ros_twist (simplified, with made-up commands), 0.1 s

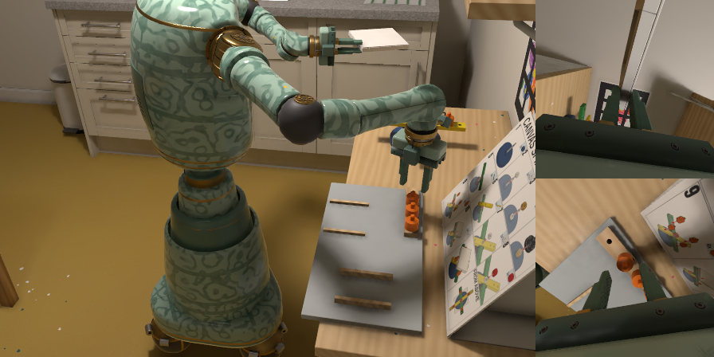R 401 -524 86, 1 1 -100, 55 -83 0, 43. L 539 73 175, 94 -35 -3, 3 0 100, 15. Base. Camera -225 -1453 870, 23 79 -57, 95 -31 -5

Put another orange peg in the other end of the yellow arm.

right_twist: {linear: {x: 0.001, y: -0.003, z: -0.088}, angular: {x: 0.00, y: 0.00, z: 0.00}}
right_gripper: {position: 0.043}
left_twist: {linear: {x: 0.000, y: 0.000, z: 0.000}, angular: {x: 0.00, y: 0.00, z: 0.00}}
left_gripper: {position: 0.007}
cmd_vel: {linear: {x: 0.000, y: 0.000}, angular: {z: 0.00}}
